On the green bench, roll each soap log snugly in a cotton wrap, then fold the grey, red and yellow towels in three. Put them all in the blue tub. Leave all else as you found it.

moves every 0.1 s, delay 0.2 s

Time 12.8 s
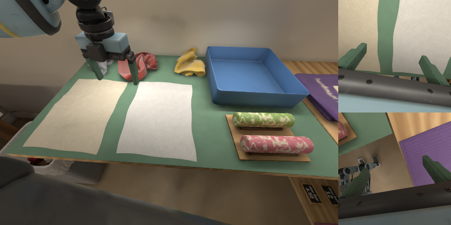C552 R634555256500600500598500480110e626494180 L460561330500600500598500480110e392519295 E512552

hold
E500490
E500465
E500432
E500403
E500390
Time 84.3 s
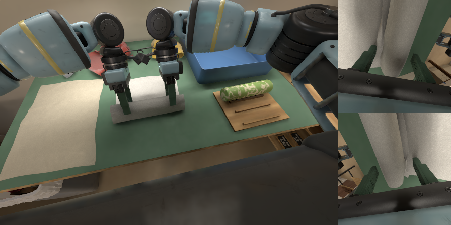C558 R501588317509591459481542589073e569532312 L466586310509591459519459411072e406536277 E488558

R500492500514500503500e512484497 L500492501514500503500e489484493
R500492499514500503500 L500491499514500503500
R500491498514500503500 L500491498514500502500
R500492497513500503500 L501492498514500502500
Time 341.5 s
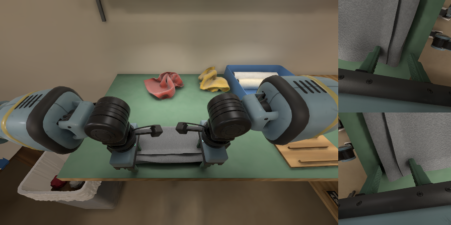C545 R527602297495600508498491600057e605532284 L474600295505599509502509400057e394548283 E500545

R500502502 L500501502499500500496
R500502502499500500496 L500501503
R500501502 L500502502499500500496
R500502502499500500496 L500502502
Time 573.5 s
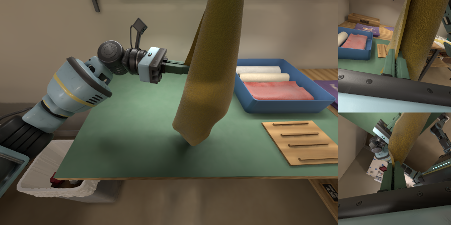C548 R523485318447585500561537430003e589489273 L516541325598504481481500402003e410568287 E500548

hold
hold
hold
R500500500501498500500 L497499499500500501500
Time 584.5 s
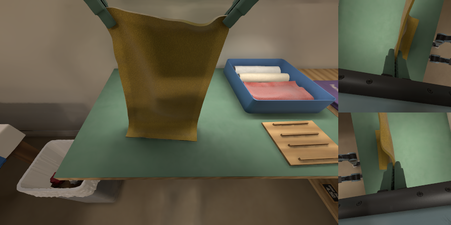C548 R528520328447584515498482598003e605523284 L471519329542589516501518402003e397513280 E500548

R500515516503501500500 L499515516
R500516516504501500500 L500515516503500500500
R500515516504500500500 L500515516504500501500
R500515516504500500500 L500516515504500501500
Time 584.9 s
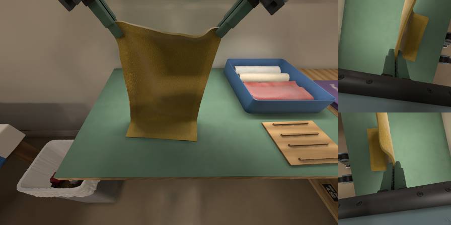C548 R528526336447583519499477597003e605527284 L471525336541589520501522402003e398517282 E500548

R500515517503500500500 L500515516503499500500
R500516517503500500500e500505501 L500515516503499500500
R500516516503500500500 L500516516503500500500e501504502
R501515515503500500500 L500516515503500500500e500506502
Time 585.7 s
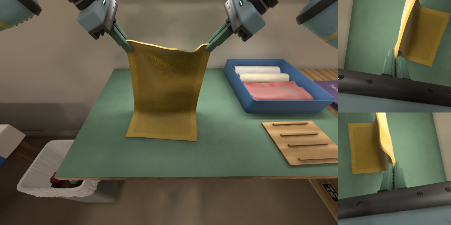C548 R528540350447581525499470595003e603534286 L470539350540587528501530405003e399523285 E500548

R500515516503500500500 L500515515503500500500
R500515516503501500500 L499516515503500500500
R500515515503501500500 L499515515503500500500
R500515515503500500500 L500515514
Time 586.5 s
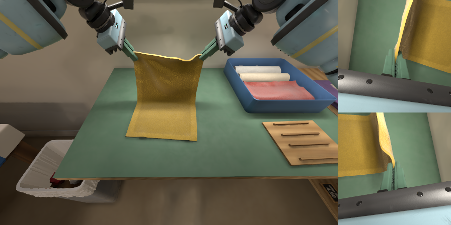C548 R528553363447579530499463593003e599540289 L470552362540585534501536407003e402530288 E500548

R500511510502500500500 L500511510502500500500
R500510509502500500500 L499510509502500500500
R500509508502500500500 L500509508
R500507507 L500508507501500500500
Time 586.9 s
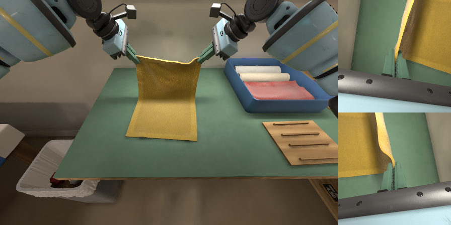C548 R528558368447578532499461592003e597543289 L470557367540584536501539408003e404533289 E500548

R500507507501501500500 L500507506501500500500
R500506506 L500505505
R500504503501500500500 L500503503501500500500
hold
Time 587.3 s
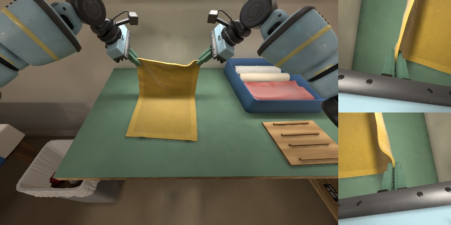C548 R528561371447578534499460592003e596544290 L470560370540584537501540408003e405535289 E500548

hold
hold
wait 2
R500501501 L499501502
R500504503501501500500 L499502505
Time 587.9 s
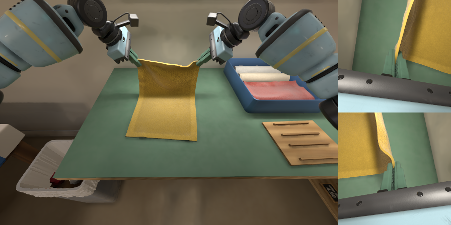C548 R528562371447577534499459591003e596544290 L470561371540584538501541409003e405535289 E500548

R500506503 L500504506501501500500
R500507503501502500500 L500505506501502500500
R499508503501502500500 L499505507
R499509503502502500500 L499505508501501500500
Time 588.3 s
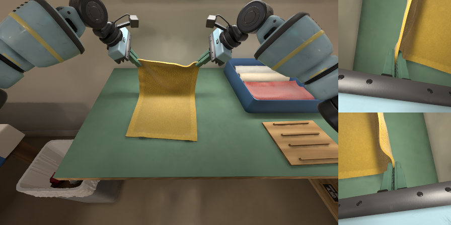C548 R528564372447577536501458591003e596545290 L470562373541583537499541409003e406536290 E500548

R500510503502503500500e503502499 L499507508502502500500
R500511503502503500500 L498509508502503500500
R499512502502503500500 L498510507501503500500
R500514500502502500500 L499513505501503500500
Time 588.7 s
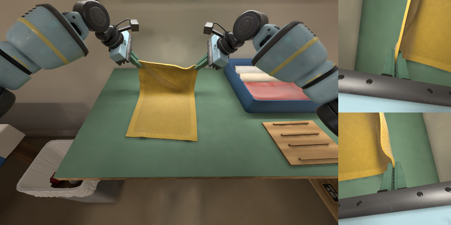C548 R528569374449576539504456590003e596547290 L469565377542583538497543410003e408538291 E500548

R500513498503501500500 L499513502503502500500
R500512496503501500500 L498513499504501499500
R500512494503501499500 L498513496503500499500e488505496
R500512493503500499500 L499512493503500500500
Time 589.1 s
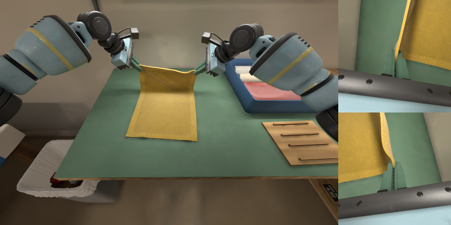C548 R527575373450575543506453588003e599551288 L469571378543581539494546411003e407542291 E500548

R500510492503500500500 L500511492503501500500
R500510491503500500500 L499511491503500500500
R500510491 L499511490503500500500
R500511492502500500500 L499510491
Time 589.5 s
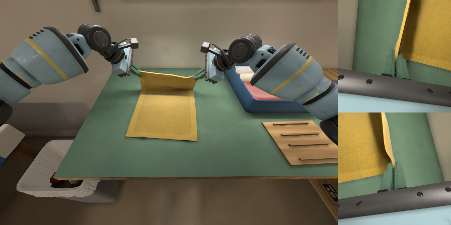C548 R527579369450573547506449586003e603555285 L468576374543579543494550413003e401544288 E500548

R500511492503500500500 L499511491502500499500
R500511492503500500500 L500511491503500499500
R500511491502500500500 L499511491503500500500
R499510491502500500500 L499511491502501500500
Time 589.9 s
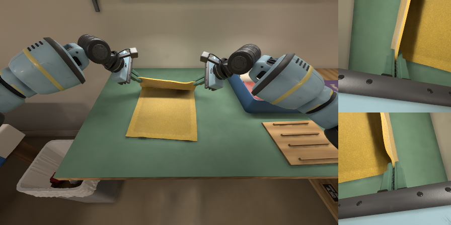C548 R527584366450572549506446584003e606558283 L468581370544577546495553415003e396547285 E500548

R499510492502500499500 L499512491502501500500
R500511492502500499500 L499511491502500500500
R500511491503500500500e507503494 L500511490502500500500
R499511491 L500511490503500500500
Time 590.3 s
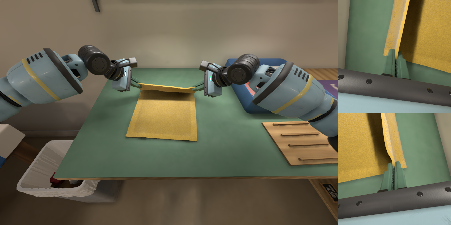C548 R527588362451570551505444583003e609561280 L468586366544576548494555417003e393549283 E500548

R499510491502500500500 L499510490
R499510491502500500500 L499510491502500499500
R499509491502500500500 L500510491
R500508492502500500500 L500508492502500500500
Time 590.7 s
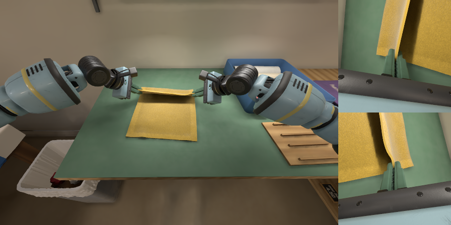C548 R527593358450569553506441581003e612563278 L468591362544574550495558419003e389552280 E500548

R500507493502500499500 L499507492502500500500
R500507493 L499507492502500500500
R499506494502500500500 L499507494
R500505495 L500506495501500500500
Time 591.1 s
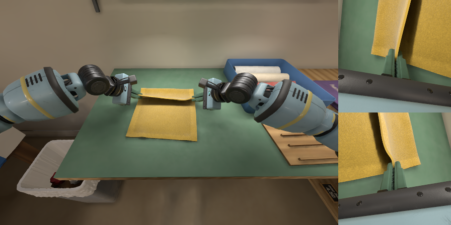C548 R527597355451568555505440580003e613565276 L467594359544573552495560420003e387554278 E500548

R500505496501500500500 L500505495501500500500
R500504497 L500504495
R500502498
hold
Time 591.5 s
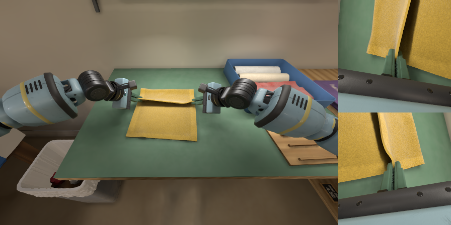C548 R526599353451567556505439579003e614566274 L467597357544572553495561421003e385556276 E500548

hold
hold
R500499502501500500510 L500498502501500500510
R500497503501500500517 L500497503501500500517
R500497504500500500500 L500497504500500500500
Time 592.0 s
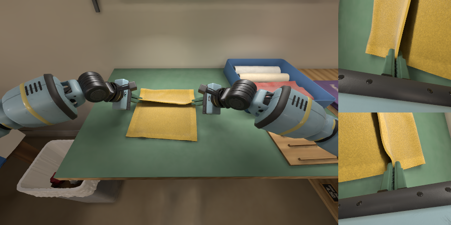C548 R527599353451567556505438578012e614567274 L467597357544572553495562421006e385556276 E500548

R500497503500500500509 L500497504500500500508
R500497504500500500500 L500497504
R501498503 L500497503
R505498499 L496498499
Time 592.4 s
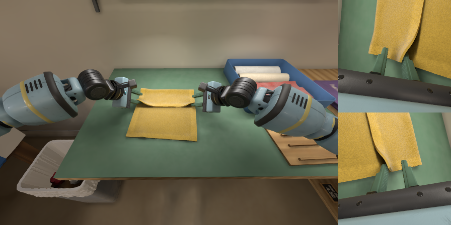C548 R526597354451567556505438578029e614566275 L467595358544572554495562422028e386555277 E500548

R509498493 L491498495
R511498490 L487498492e488495491
R511497489 L486497491
R512497488 L486497490
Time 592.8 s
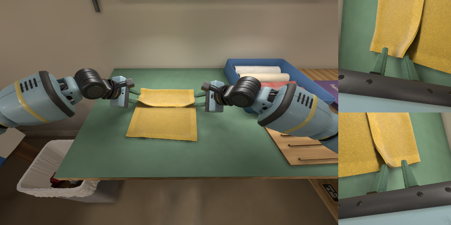C548 R530596352451567556505438578029e617565273 L464594357544572554495562422028e383554275 E500548

R512497487499500500503 L487496489499500500503
R510496486498501499500 L488496487498500501500
R508495485497501498504 L489495487497499501500
R506494485495502497500 L491495486495499502500
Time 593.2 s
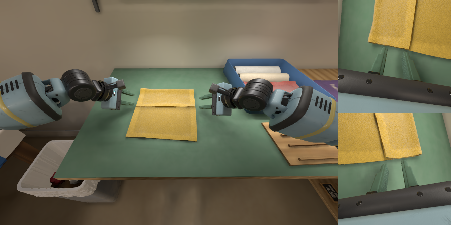C548 R535595347452568555506439579032e622564268 L458593352544573553494561421031e378552270 E500548

R504494484494502497500 L493495485494499503503
R500494483493503496500 L495495484494498504500
R499495483492503495504 L497495483493498504500
R496495483491503495500 L499495483492498504500
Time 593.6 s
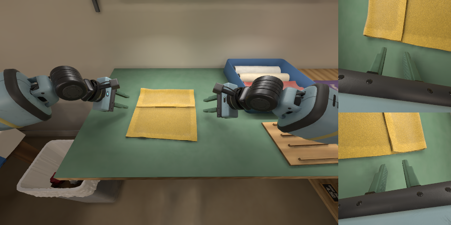C548 R537592339457574551506446584033e623561268 L455590345539578548494554416034e375550268 E500548

R494495482490503494500e492488512 L501496482490498504505
R493495482490503494500 L503496482490498505500
R493496483490504494504 L504497481491498505500
R491498482490503494500 L506498481491498505500e507490508
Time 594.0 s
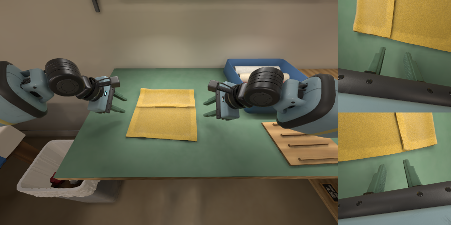C548 R535590332466584542506457590037e620557272 L455588337533587538494542409039e376547270 E500548

R490498482490502494500 L505499482491498505500
R491499483491502495500 L506500482492499505500
R491501484492502495500 L506501482492499505500
R491502484492501495500 L506501483492499505500
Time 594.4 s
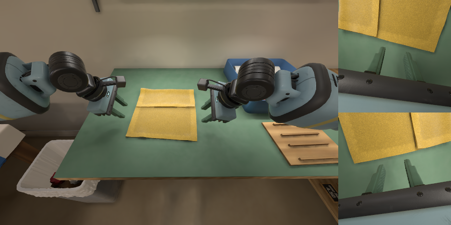C548 R531589324475592530506470595041e615554278 L458588329525593527494530405039e379543273 E500548

R491502484492501496500 L507502483493499504500
R491503485493501496500 L507503484494500504500
R492503486493501496500 L506503485494500504500
R493503487494501496500 L505503486494499504500
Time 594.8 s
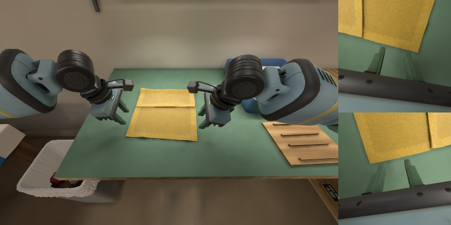C548 R527590317482596520506481598041e609553282 L460589322519597518493519402039e383542276 E500548

R493503488494500497500 L506503487494499503500
R493503489494500497500 L506503488495500503500
R494504489495500497500 L505503489496500503500
R494503490496500498500 L504502489496500502500
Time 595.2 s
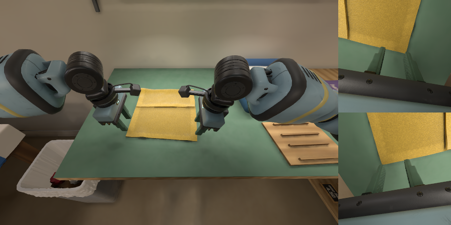C548 R524591312487598511506489599041e604553285 L463590316513599509493510401039e386542278 E500548

R495503492496501498500 L503502491496500502500
R497502496 L502501495
hold
hold
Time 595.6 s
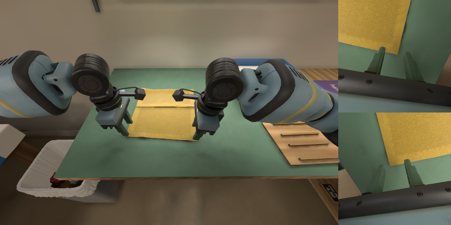C548 R522593308490599506507494600041e601554287 L464591312511599505493505400039e388542280 E500548

hold
R500500499
R500500498 L500500498 B502500500
R500500496 L501500496e498496499 B504500500
R501500495e502497499 L501501495 B505500500
R501500493 L501501494 B507501500
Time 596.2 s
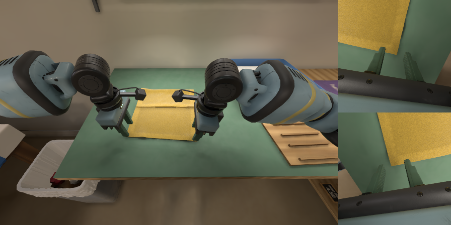C548 R522593308490599507507494600041e601554287 L464591312511599505493505400039e387541280 E500548

R500499491 L500500491 B509501500
R500501490 L500500490 B511500501
R501500489 L501500489 B512500501
R502500487 L502500487 B513501500
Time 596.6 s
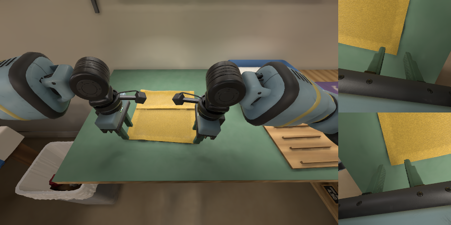C548 R522593304490599507507494600041e602553287 L465591308511599505493506400039e387541280 E500548

R501500486 L501500486 B513501500
R500500486 L500500486 B514501500
R501500485 L501500485 B516501501
R502501484 L502500485 B516500501
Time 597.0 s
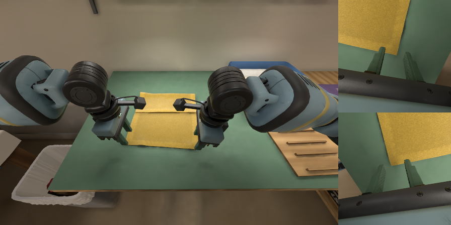C548 R523593299490599507507494600041e604554286 L465591303511599505493506400039e386541279 E500548

R501501484 L501500485 B516500500
R501500484 L501500484 B516501500
R501499484 L501500484 B516501500
R500500485 L501500485 B516501501
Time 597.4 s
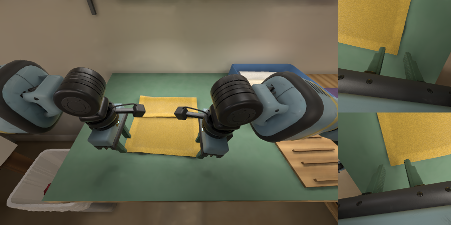C548 R523593292490599507507494600041e604555286 L466591296511599505493506400039e384541278 E500548

R501500486 L502500486 B515501501
R501500486 L501500486 B514501500
R501500487 L500500487 B513500500
R501500488 L501499488 B512500500
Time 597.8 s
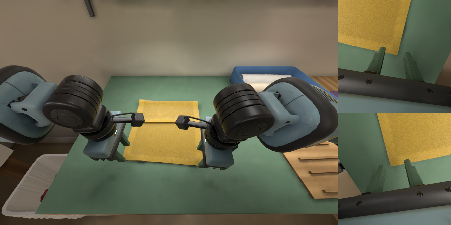C548 R524593285490599506507494600041e605555285 L466591289510599505493505400039e384541278 E500548

R501500490 L502499490 B510500501
R500500492 L501500492 B508501500
R500500492 L500500493e500497500 B507501500
R500500494e500496501 L500500494e499496499 B506500500
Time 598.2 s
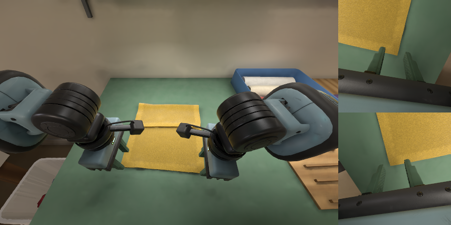C548 R524593280490599506507494600041e604555285 L467591285510599505493505400039e384541277 E500548

R501500497 L500500496 B504500500
R501500498
L500500499
hold
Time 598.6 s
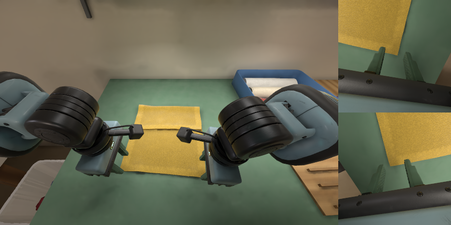C548 R524593278490599506507494600041e605554284 L467591282510599505493505400039e384540277 E500548

hold
hold
R499502500 L500502500
R499504499 L499505499
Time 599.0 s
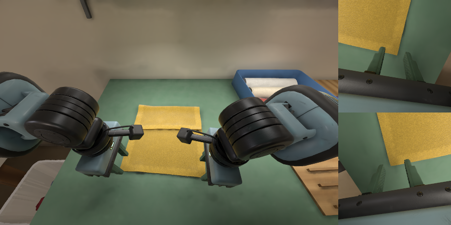C548 R524593278490599506507494600041e605554284 L467591282510599505493505400039e384540277 E500548

R498507499 L499508499
R498508499 L499509499
R498509500 L500509499
R499509500 L500509500
